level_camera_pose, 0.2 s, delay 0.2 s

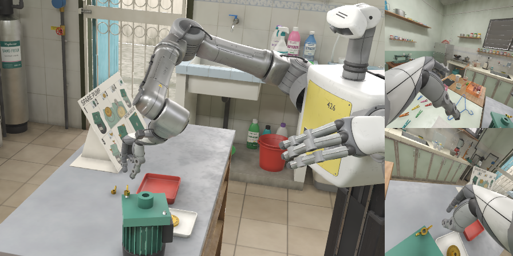R -140 615 1165, -17 98 -5, -62 -7 78, 10, tips 15 32 134, 16 69 135, 7 47 80, -11 43 71. L 220 328 733, -67 62 40, 69 32 65, 104, tips 9 10 133, 25 -112 135, 7 -113 135, -11 -113 131. Base. Camera 818, 2 38 93, 100 -6 0
R465654541483598495438493578010t500500500i500500500m500500500r500500500 L555582433433562540569532565104t500500500i500500500m500500500r500500500 B500500500

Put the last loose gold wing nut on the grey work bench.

R469646528500600500446500584010i500499500r500500499
